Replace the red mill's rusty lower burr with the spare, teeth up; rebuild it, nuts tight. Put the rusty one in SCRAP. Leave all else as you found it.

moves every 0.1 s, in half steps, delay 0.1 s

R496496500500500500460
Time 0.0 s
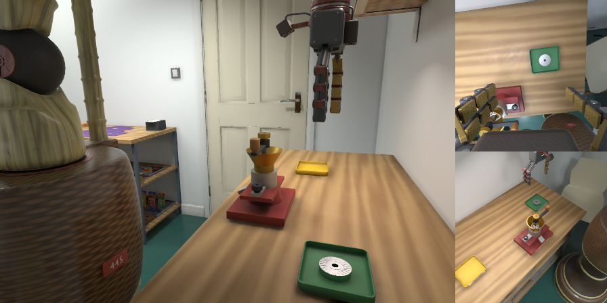C513 R546514384500600500459500409132e454392385

R494490498500524500460
R490482498500562500460
R484478496500592500500
R476478495500602500460
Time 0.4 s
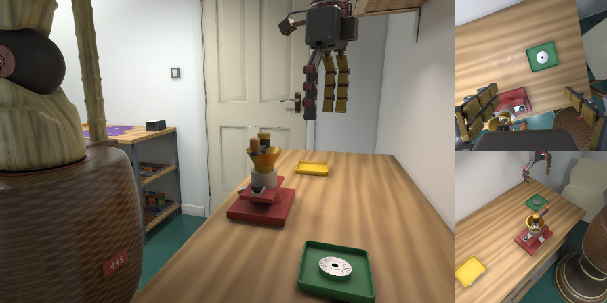C513 R544512383500600500429500430119e452391385

R474482493500606500460
R472484493500606500460
R472488493500606500460
R470490493500604500460
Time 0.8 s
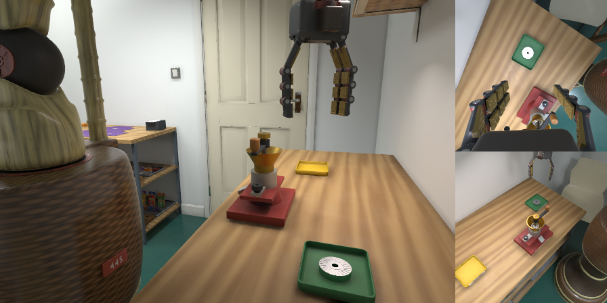C513 R539509382500600500400500497083e447389385

R470492493500604500462
R470492493500606500500
R470496493500606500500
R470500493500606500500
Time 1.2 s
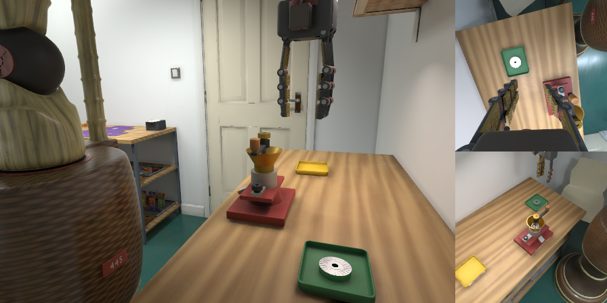C513 R533509381500600500430500572045e442387385

R474506493500602500500
R480510496500596500500
R486510498500570500500
R492504498500534500500
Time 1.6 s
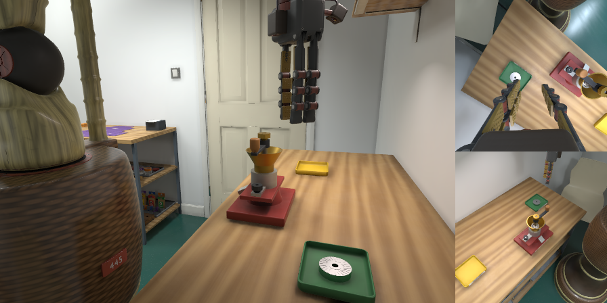C513 R530511380501600500478500598045e440387384

hold
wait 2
R498496500500500500500
hold
B497504500
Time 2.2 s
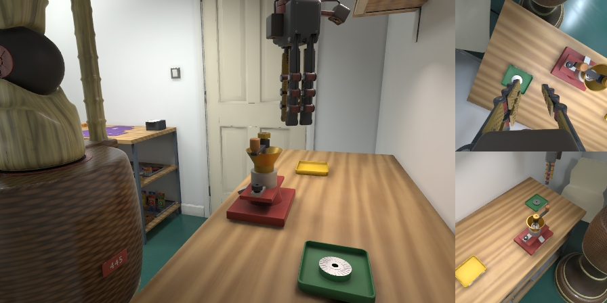C513 R530511380500600500482500598045e440387384

R496498498 B491511500
B485518500
B480525500
B475531500
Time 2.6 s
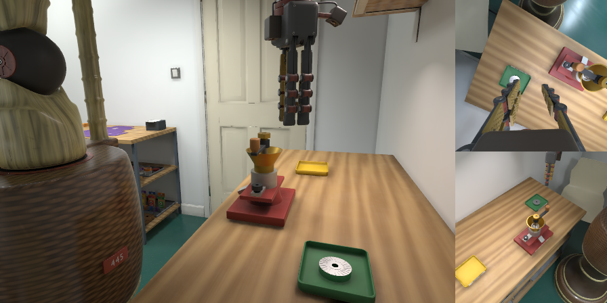C513 R528511386500600500482500598045e438387393

B471536500
B468539500
B467542500
B466542500
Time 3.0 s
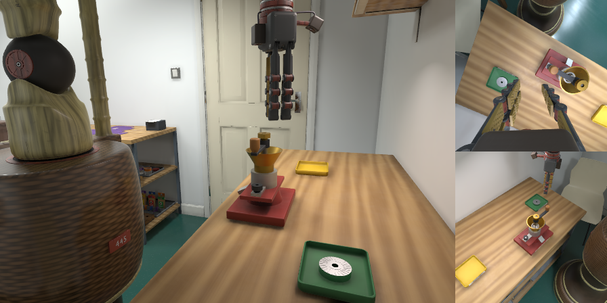C513 R524511405500600500482500598045e433387412

B467542500
B468539500
B471536500
B475531501
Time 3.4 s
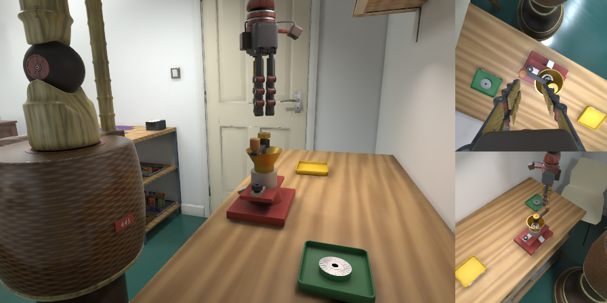C513 R518511425500600500482500598045e428387431

B480525501
B486518500
B491511500
hold
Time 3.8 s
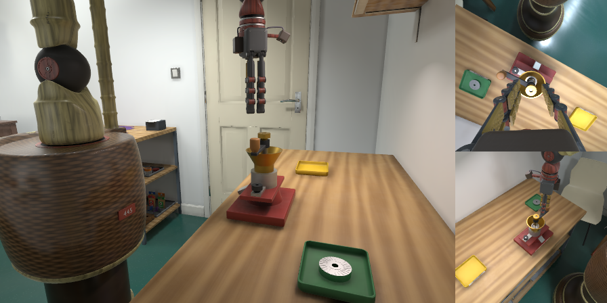C513 R515511437500600500482500598045e426387441

hold
hold
hold
hold
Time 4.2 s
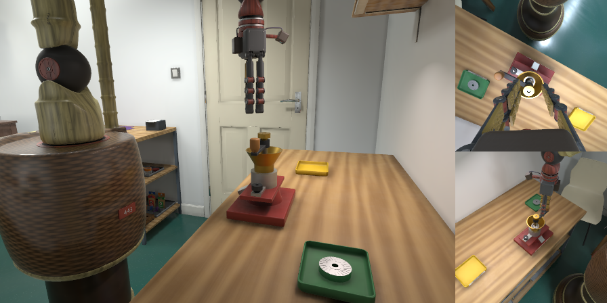C513 R515511437500600500482500598045e426387442

R496496504
hold
hold
hold
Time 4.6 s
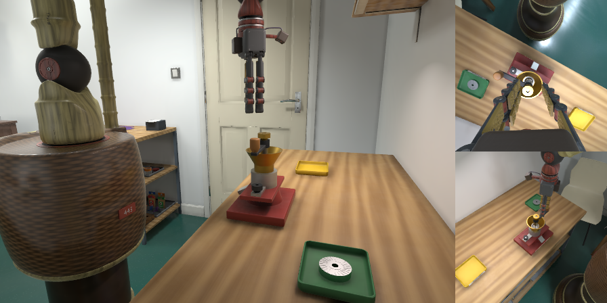C513 R515511438500600500482500598045e426387442

R508512498
R518528496
R530546495
R534550493
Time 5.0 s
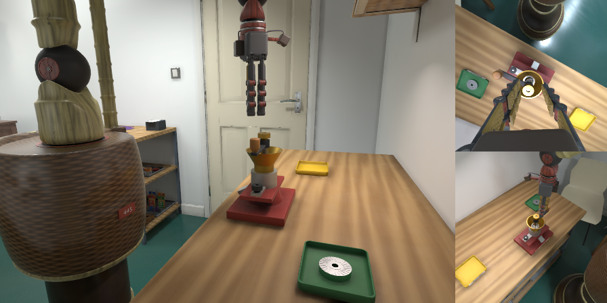C513 R518515437500600500482500598045e432389441

R526544495
R516532496
R504528498
R498526498500500498475
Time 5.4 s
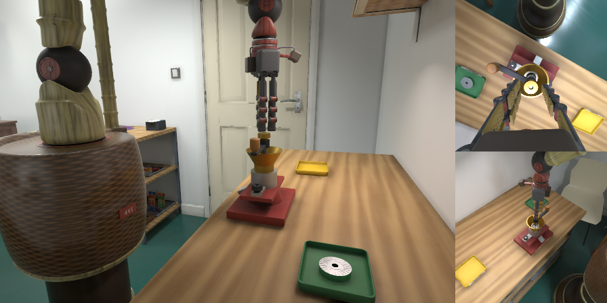C513 R524525437500600500482500598045e439393441

R496520500
R500508500
hold
hold
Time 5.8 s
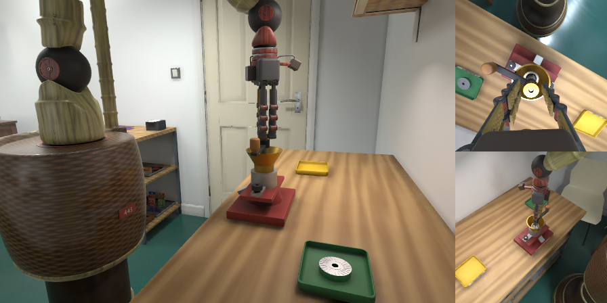C513 R524528437500600500482500598045e440395441

R496496498
hold
hold
hold
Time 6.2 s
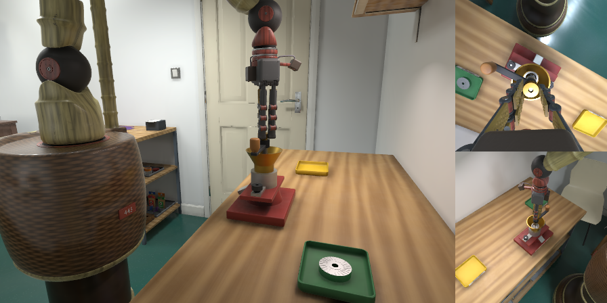C513 R524528437501600500482500598031e440395441

hold
R496496498500450500500
R496496498500400500500
R496496498500374500500
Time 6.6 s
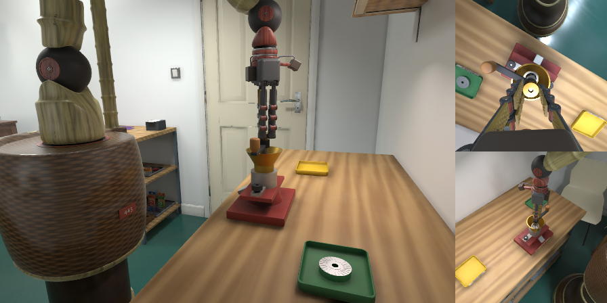C513 R524528437501600500461500592030e440394441

R496496498500372500500
R498496498500370500500
R498496496500370500500
R498496496500370498500
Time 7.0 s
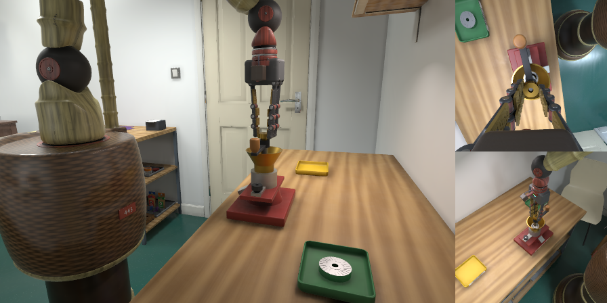C513 R524528437500600500404500528030e440395441

R498496496500370498500
R498496498500370500500
R500496498498372498500
R500496498500372498500
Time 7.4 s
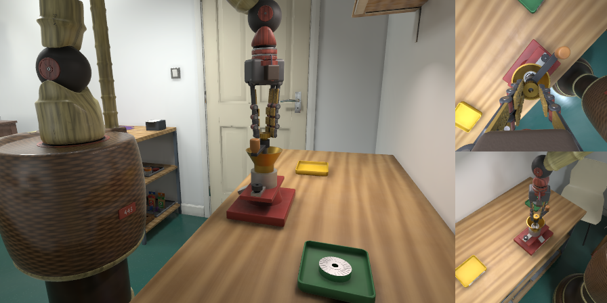C513 R523528437500600500418500442030e440394441

R500496498500370498500
R500496498500370500500
R500496498500370498500
R500496500500372498500
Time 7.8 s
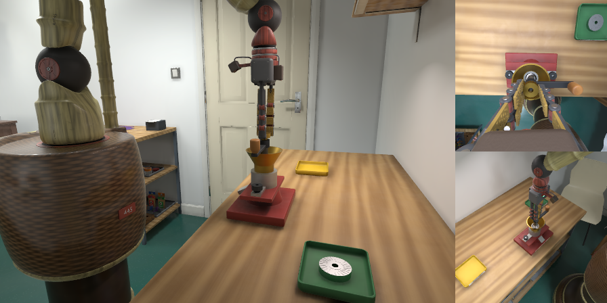C513 R523528436500600500505500400030e440395441

R500496500500372498500
R500496500500372498500
R498496500500370498500
R498496500500370498500
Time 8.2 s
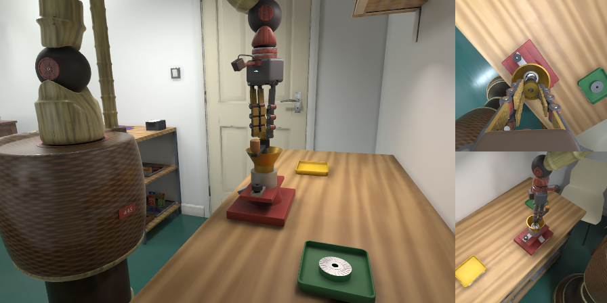C513 R524528436500600500574500433030e440394441

R498496500500372500500
R498496500500372500500
R498496500500372498500
R496496500500372498500
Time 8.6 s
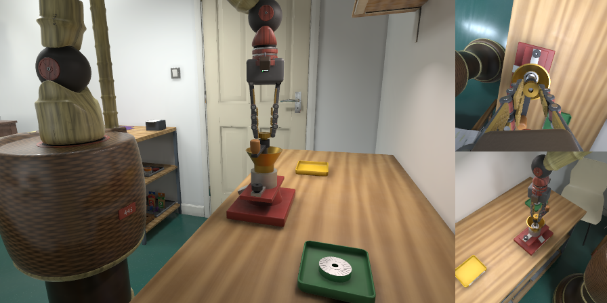C513 R524528436500600500599500516030e440394441

R496496500500372498500
R496496500500370498500
R496496500500378500510
R496496498500422500500
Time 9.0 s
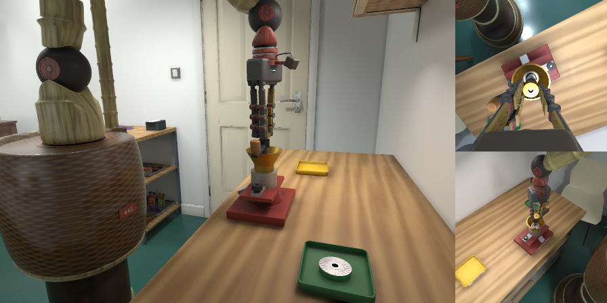C513 R524528437500600500549500587030e440394441

R496496498500468500500
hold
hold
hold
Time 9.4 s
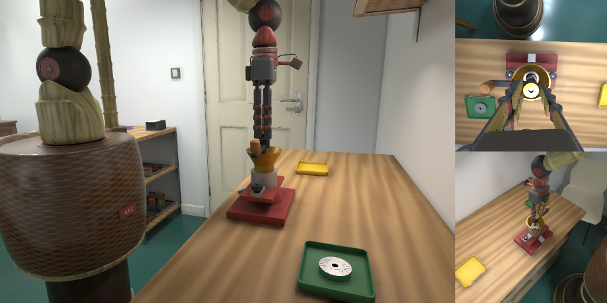C513 R524528437500600500527500596040e440394441

R498498500500508498500
R498498500500550498500
R496496500500596500500
R498496498502622500500
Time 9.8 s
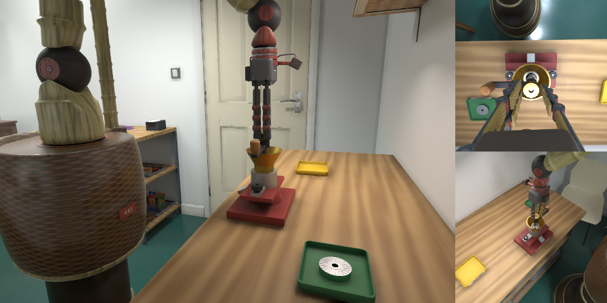C513 R524528437501600500547500588040e440394441

R498496498502628500500
R498496498500630500500
R496496500500628500500
R498496500500628500500
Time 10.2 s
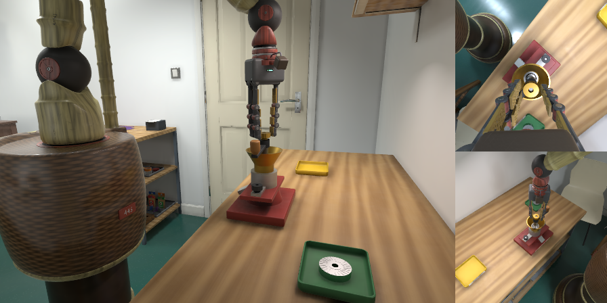C513 R524528436501600500598499519040e440394441

R496498500500628500500
R498496498500628500500
R496498498500628500500
R498496498500628500500
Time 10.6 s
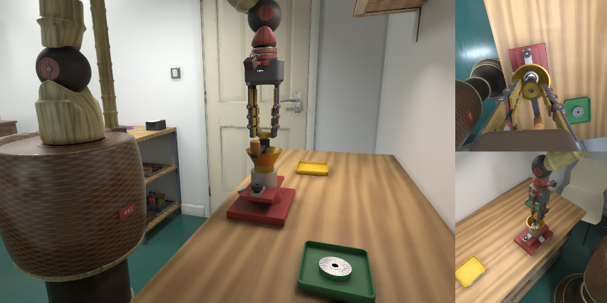C513 R524528436501600500576499435040e440394441

R496496500500628500500
R498496500500628500500
R498496500500628500500
R498496498502628500500
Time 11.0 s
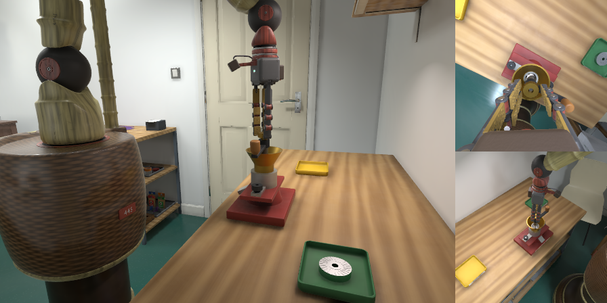C513 R524528437500600500497500400040e440394441

R496496498502628498500
R496496498500630500500
R496496500500628500500
R498498500500628500500
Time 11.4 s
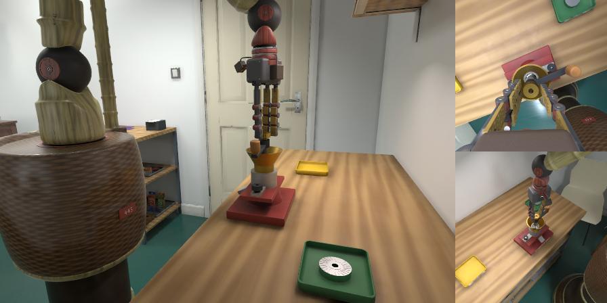C513 R524528436500600500420500440040e440394441

R498498500500620500480
R498496500500580500500
hold
R496496500
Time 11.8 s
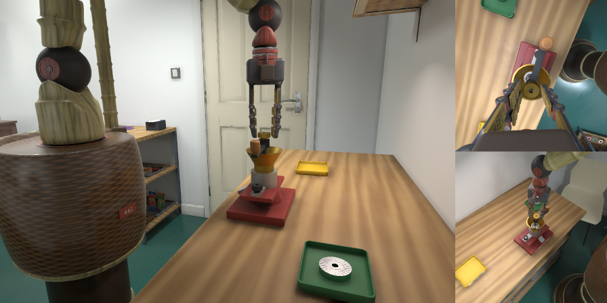C513 R524528437500600500400500504038e440394441

hold
hold
hold
hold
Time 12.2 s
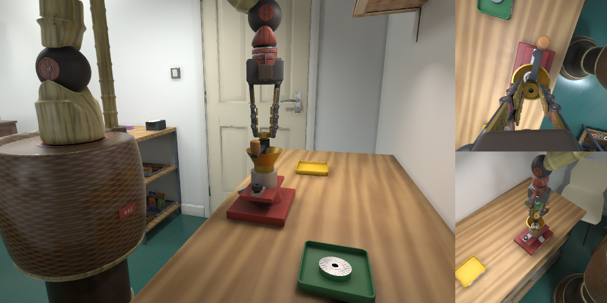C513 R524528437500600500400500504031e440394441

R498496498500492500500
R498496498500450500500
R498496498500404500500
R498496498500378500500
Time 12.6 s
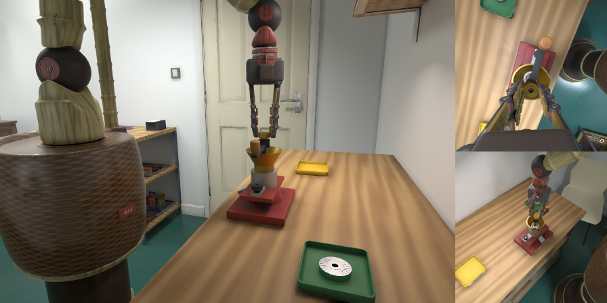C513 R524528437500600500404500472030e440394441

R498496498500374500500
R498496498500372500500
R498496498500372500500
R498496498500370500500
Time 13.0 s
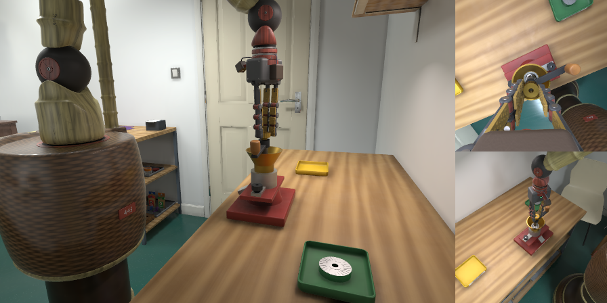C513 R524528437501600500451500413030e440394441

R498496498500372500500
R498496498500372500500
R498496498500372500500
R498496498500370500500
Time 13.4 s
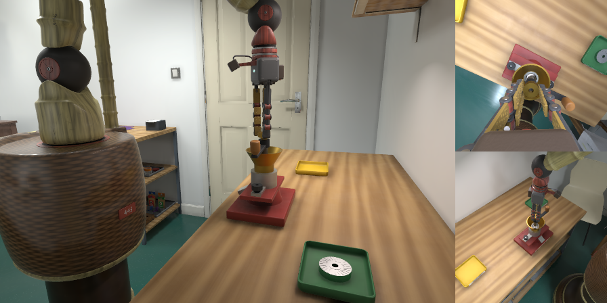C513 R524528437501600500548500412030e440394441

R498496498500372500500
R498496498500372500500
R498496498500372500500
R498496498500370500500
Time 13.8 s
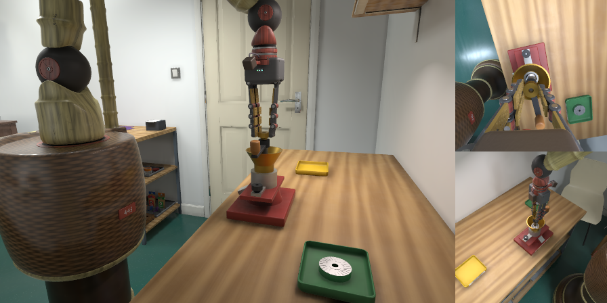C513 R524528437501600500596499471030e440394441

R498496498500372500500
R498496498500372500500
R498496498500372500500
R498496498500370500500
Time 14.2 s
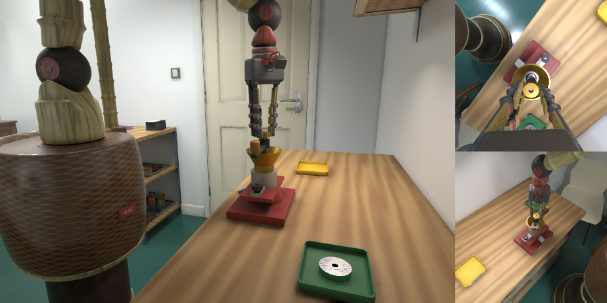C513 R524528437500600500582499557030e440394441

R498496498500380500500
R498496498500422498500
R498496498500468498500
hold
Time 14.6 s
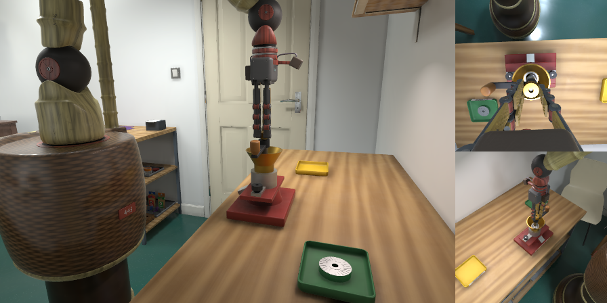C513 R524528437501600500528500596030e440394441

hold
R498496498500500500510
hold
hold
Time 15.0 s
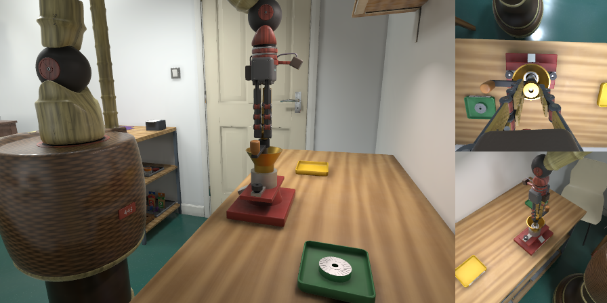C513 R524528437500600500527500596030e440394441

hold
hold
R496498500
R496498500500508500500
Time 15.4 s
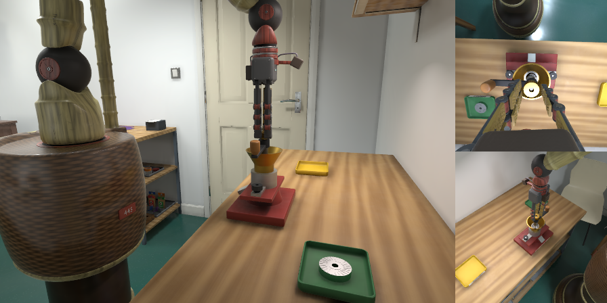C513 R524528436500600500527500596040e440394441

R496498500500550500500
R498496500500596500500
R498496500500622500500
R498496500500628500500
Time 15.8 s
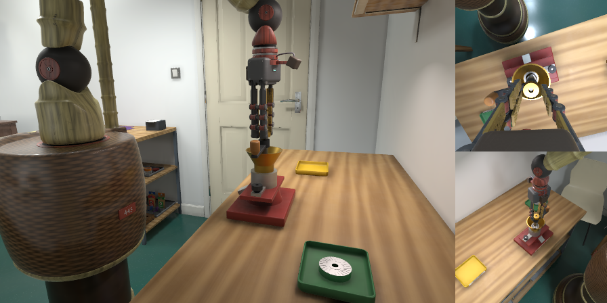C513 R524528437500600500573500568040e440394441

R496496498500628500500
R496496498500628500500
R496496498500628500500
R498498500500628500500
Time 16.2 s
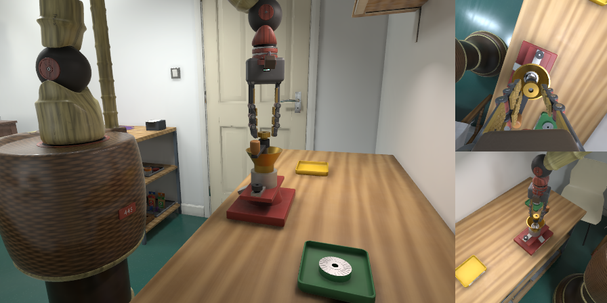C513 R524528436500600500599500485040e440394441

R498498500500628500500
R498496500500628500500
R496496498500628500500
R496496498500628500500
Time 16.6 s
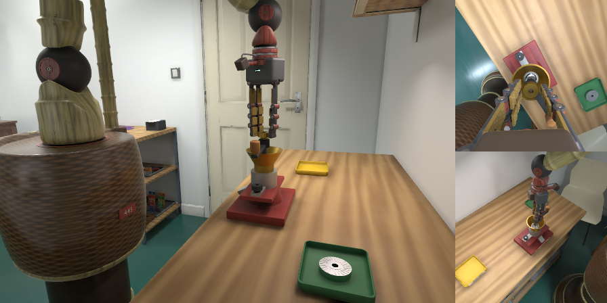C513 R524528437501600500551500414040e440394441

R496496498500628500500
R498496500500630500500
R498496500500630500500
R498498500500628500500
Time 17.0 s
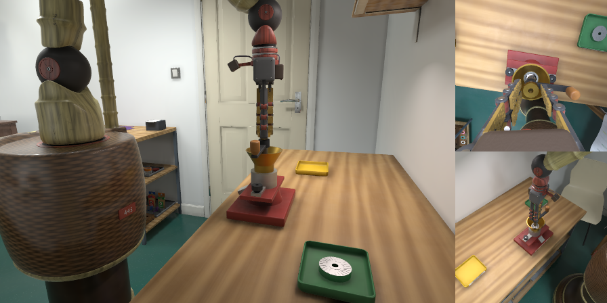C513 R524528437500600500463500407040e440394441

R496496498500628500500
R496496498500628500500
R496496498500628498500
R498496500500620498480
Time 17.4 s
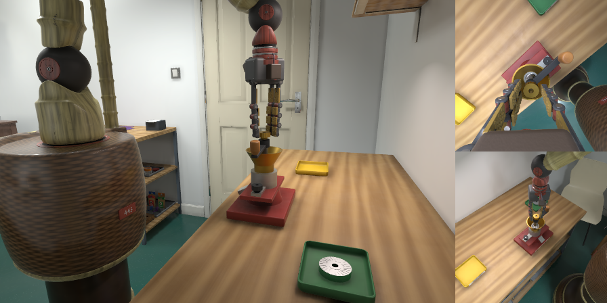C513 R524528436500600500405500470040e440394441

R496496500500578500500
R498496500500532500500
hold
hold
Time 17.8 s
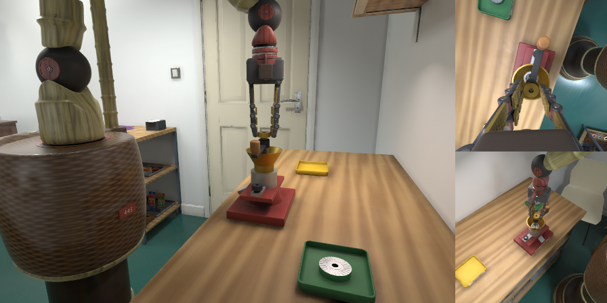C513 R523528437500600500400500505031e440394441

hold
hold
hold
R498496500500492498500
